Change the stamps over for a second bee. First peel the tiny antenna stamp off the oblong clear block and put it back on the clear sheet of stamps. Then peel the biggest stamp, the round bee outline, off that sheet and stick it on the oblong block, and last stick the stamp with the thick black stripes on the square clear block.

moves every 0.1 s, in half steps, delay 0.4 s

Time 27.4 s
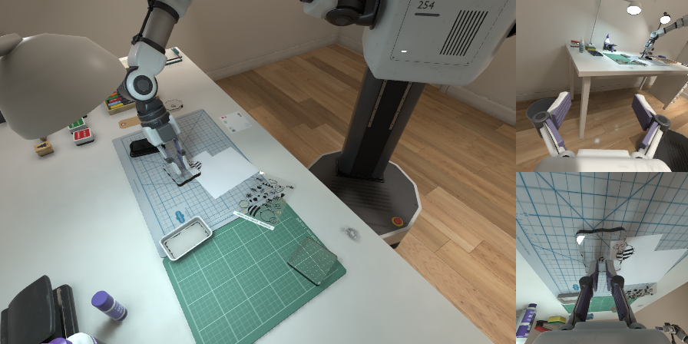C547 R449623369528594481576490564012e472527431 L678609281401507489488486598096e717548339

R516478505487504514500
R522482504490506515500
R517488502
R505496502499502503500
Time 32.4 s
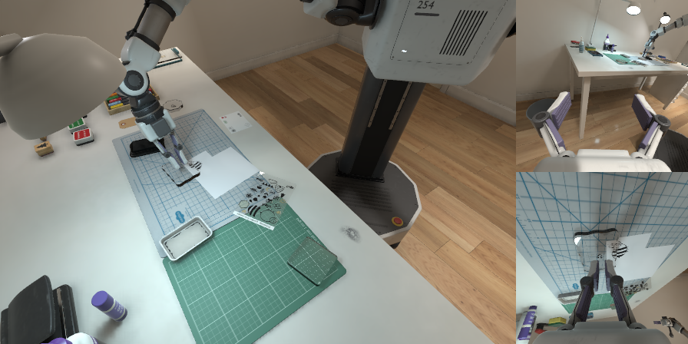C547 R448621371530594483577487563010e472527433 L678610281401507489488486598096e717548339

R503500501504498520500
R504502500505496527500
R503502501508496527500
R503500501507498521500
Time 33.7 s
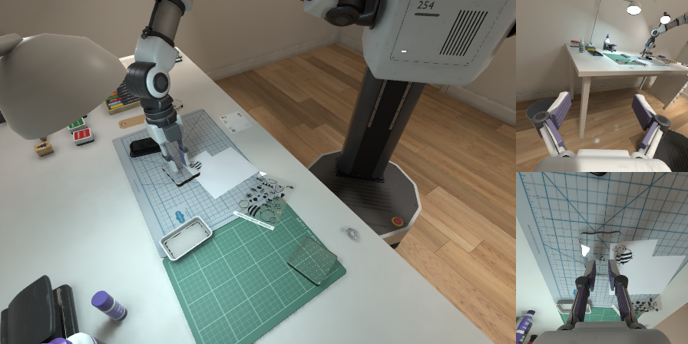C547 R448622370509599489577500564021e473523434 L677609281401507489488486598096e717547339

R502506504
hold
hold
hold
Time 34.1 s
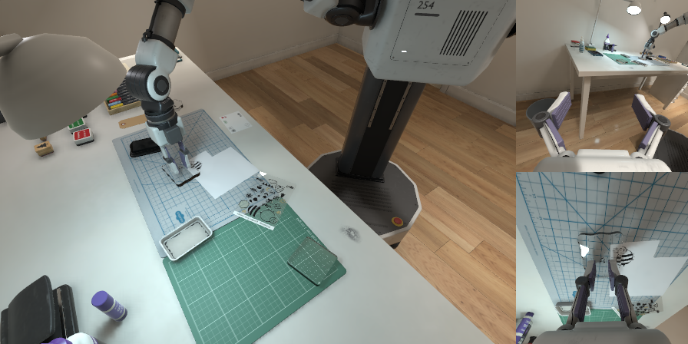C547 R448624370509599489577500564021e473523432 L678610281401507489488486598096e717548339

R501500502
R501498502500500500488
hold
hold
hold
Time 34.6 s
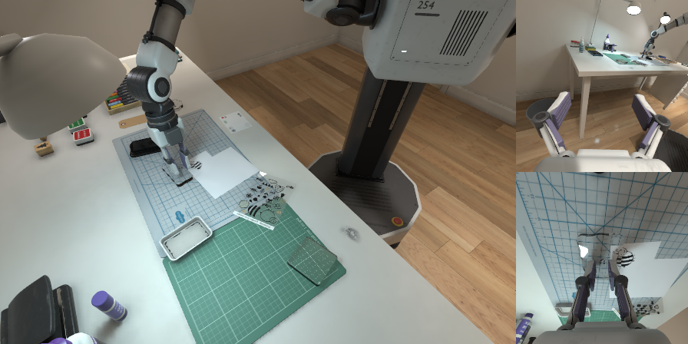C547 R448624370509599489577500564021e473523432 L678610281401507489488486598096e717548339

hold
R502498504504500495496
R501496502509500491500
R500496500513500486500
R499496498514500483500
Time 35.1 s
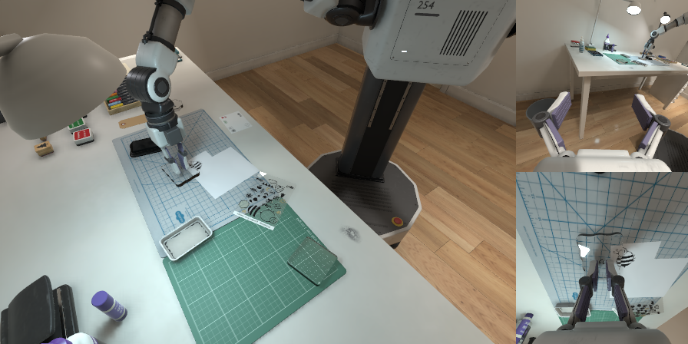C547 R448624370509599489577500564012e473523432 L678610281401507489488486598096e717548339

R497496499515500481500
R498494501516500480500
R498494501516500480500
R499492498514500483500
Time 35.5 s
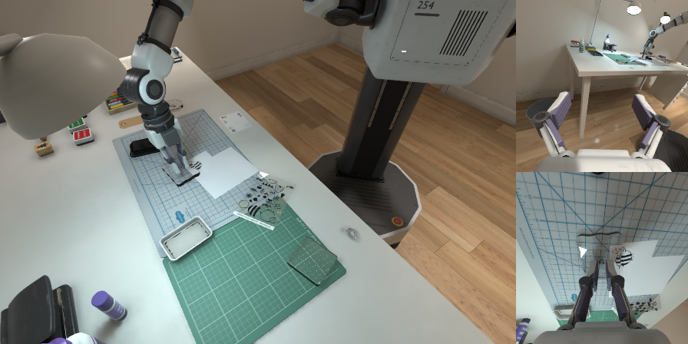C547 R448624370516599496577490564012e475524424 L678610281401507489488486598096e717547339

R503488501504500498500
R507484505491500514500
R517478507481504524500
R531476506477510528500
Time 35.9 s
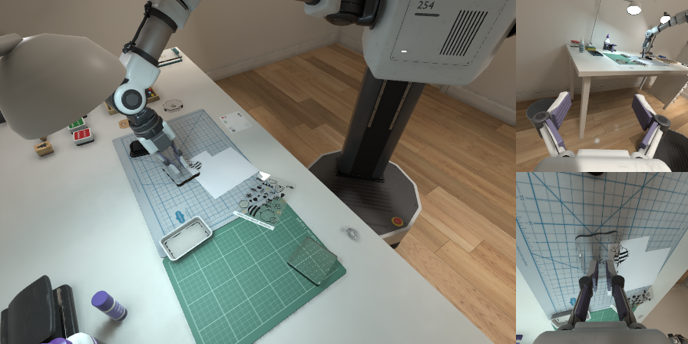C547 R447623369530595506574473562012e478530414 L677610281401507489488486598096e717547339

R553478501480518527500
R572480495484524520500
R588486491491530512500
R595492492496536505500
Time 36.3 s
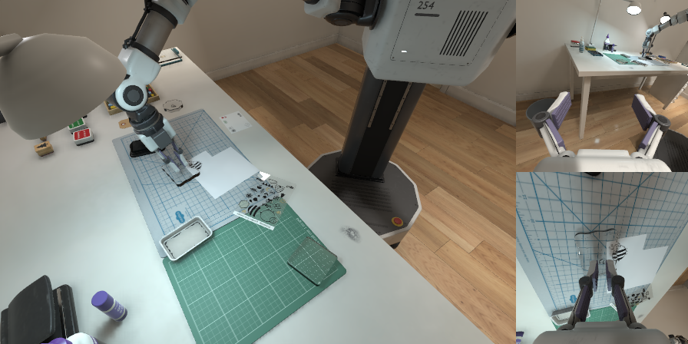C547 R449620370521598500577484561012e475522427 L678609281401507489488486598096e718547339

R601496493498538501500
R602498495499538498500
R602500495501538497500
R597504495501538497500
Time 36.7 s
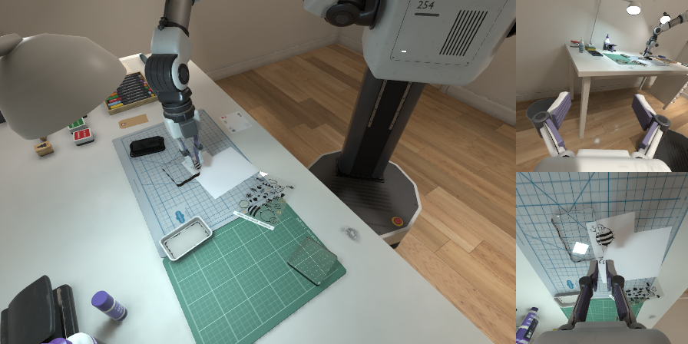C547 R464617368506599488588500547012e475516437 L678609281401507489488486598096e717548339

R588512495501534497500
R575520496499530498500
R555528500499522498500
R538534500499516498500
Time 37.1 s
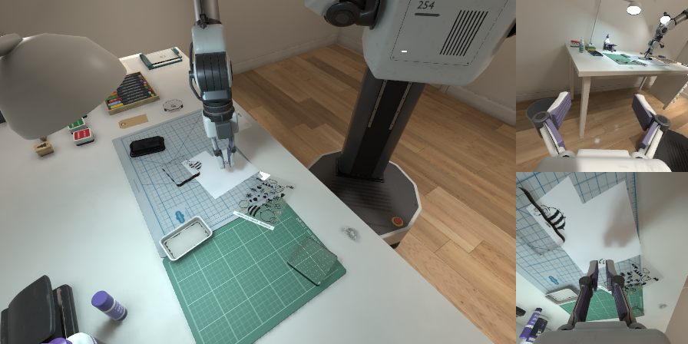C547 R484617366502599487597501522012e482507429 L677609281401507489488486598096e717547339

R522528502
R510518501502506499500
hold
R500502504500500500500
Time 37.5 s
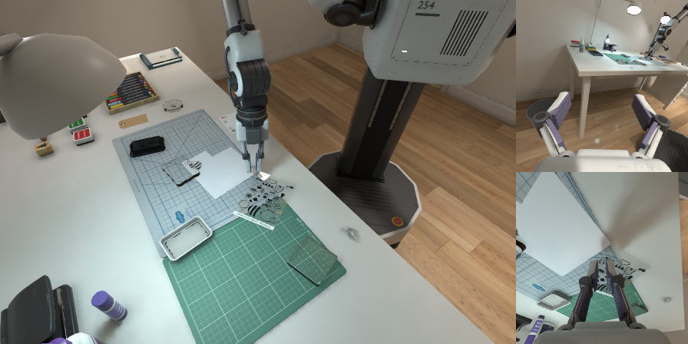C547 R498621365500599486600501504012e489503417 L678610281401507489488486598096e717547339

hold
hold
R501498502
R502500504494500501500
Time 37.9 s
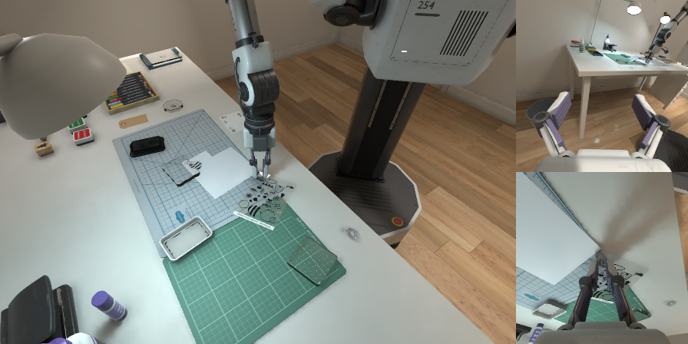C547 R501624364500599486600500501012e491504413 L678610281401507489488486598096e717547339

R503500505482500501500
R506500506475500500500
R506502506478500498500
R505504504486500499500
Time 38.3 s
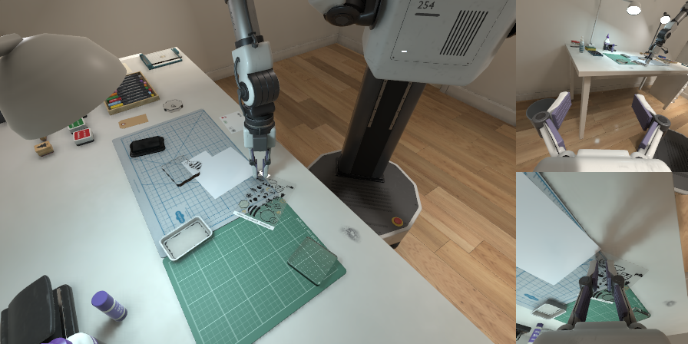C547 R501624364500599485600500501012e490504414 L678610281401507489488486598096e717547339

R501506502
R501506502
R501506502
R501504502500500500510
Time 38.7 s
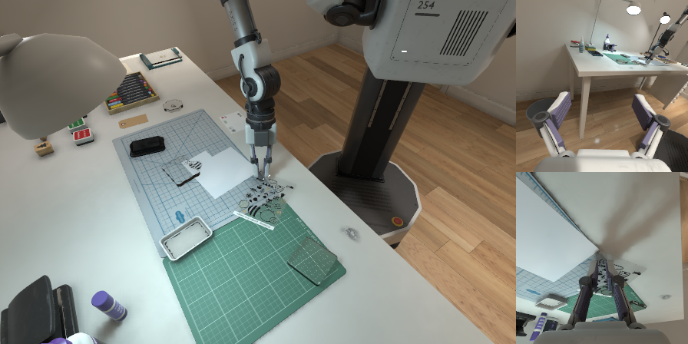C547 R501625365500596472600500501012e483508422 L678609281401507489488486598096e717548339

R499502503500500500506
hold
hold
R501494502
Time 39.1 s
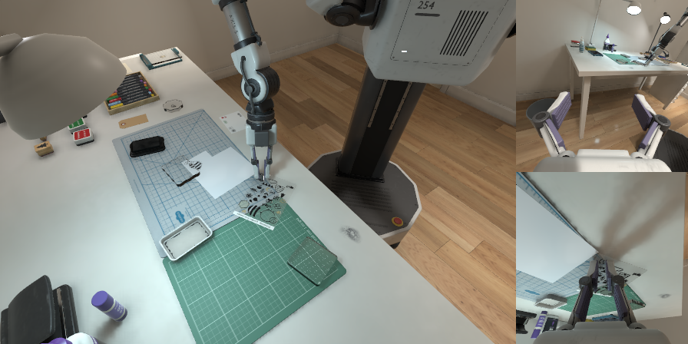C547 R502626365500596470600500501012e483509422 L678610281401507489488486598096e717548339

R502488499
R502488499500500500489
hold
hold
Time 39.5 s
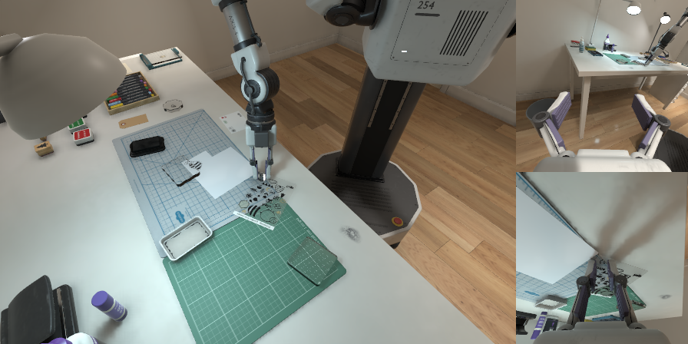C547 R501627365500596471600500501018e483509422 L678610281401507489488486598096e717548339

hold
R499502503
R499506503
R501508502
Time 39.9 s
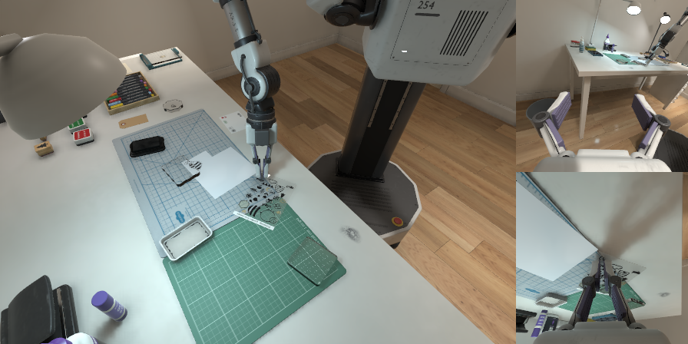C547 R502625365500596471600500501005e484508422 L678610281401507489488486598096e717548339

hold
hold
hold
R499494503
R501486502
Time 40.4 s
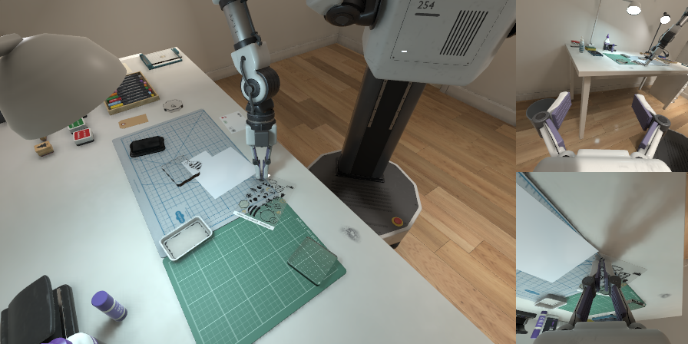C547 R502626365500596471600500501005e484509421 L678610281401507489488486598096e717547339

R501480493504498500500
R502480483512498501536
R503482467519498501500
R505486454523496501500
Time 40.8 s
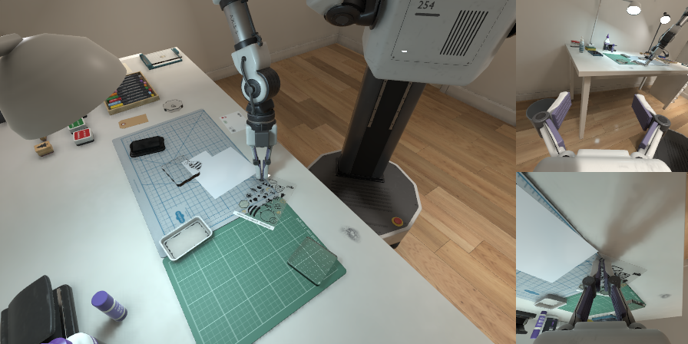C547 R502625365500596471600500501005e484508422 L678610281401507489488486598096e717548339

R505490443523494501500
R509496432523494501500
R512498425515494499500
R513498423504492498500
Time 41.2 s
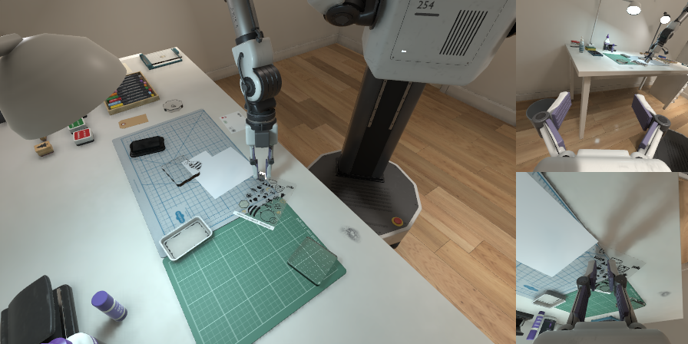C547 R502622360500598480600500502039e495501410 L678609281401507489488486598096e717547339

R509500432493492499500
R505504443486494499500
R502510458485496497500
R502514470487498498500
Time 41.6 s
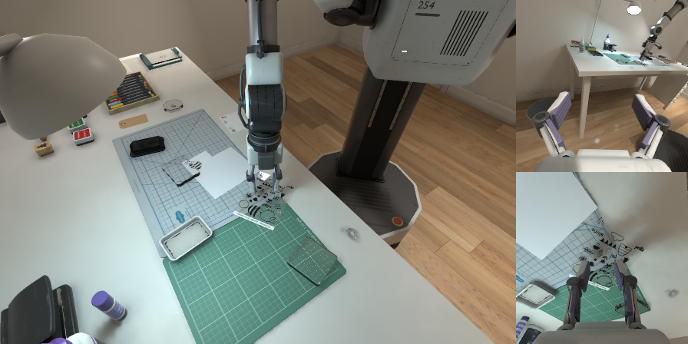C547 R503621345500600494600500507041e511502392 L678610281401507489488486598096e717547339

R499514482490500499500
R500508491493500499500
hold
hold
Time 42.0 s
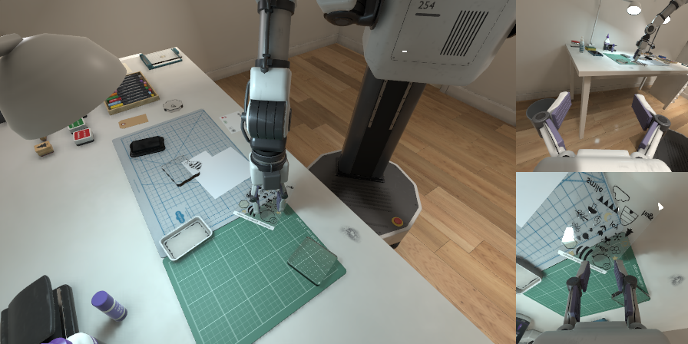C547 R505623334501599486599500511041e514506387 L678610281401507489488486598096e718547339

hold
R499500503
hold
hold
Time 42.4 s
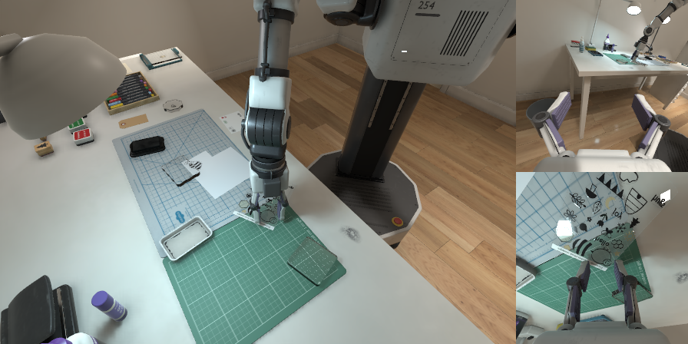C547 R505625331502599483599500512041e514507386 L678610281401507489488486598096e718547339

R496500502
hold
hold
hold
R501502502
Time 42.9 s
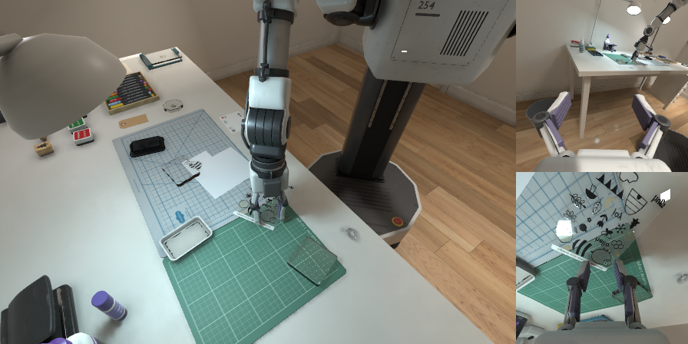C547 R505625331502598483599500512041e514507386 L678610281401507489488486598096e718547339

R500506500500498500500
R500506500
R499506503
R499508503
R499508503
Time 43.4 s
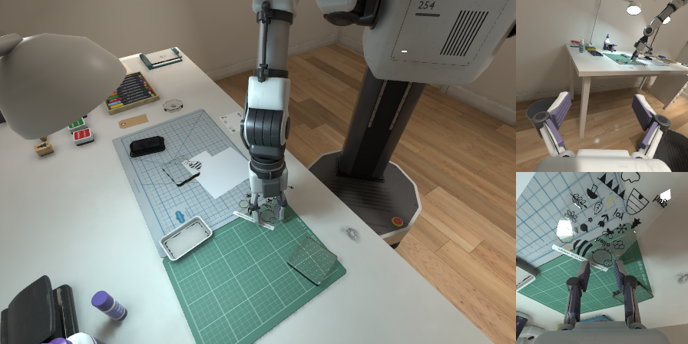C547 R504626331502599483599500512041e514508386 L678610281401507489488486598096e718547339

R499504503
hold
hold
hold
